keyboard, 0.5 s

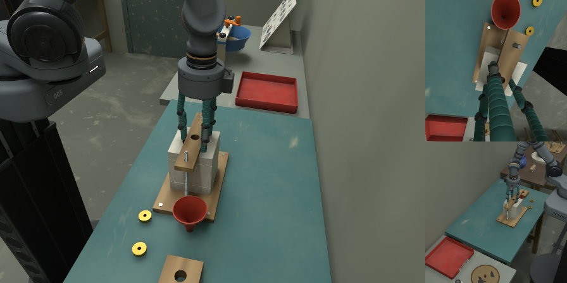R -12 462 581, -1 100 0, -65 -1 -76, 62. Base. Camera 628, 3 63 77, 100 -5 0

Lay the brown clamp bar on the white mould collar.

> a1 w1 z14
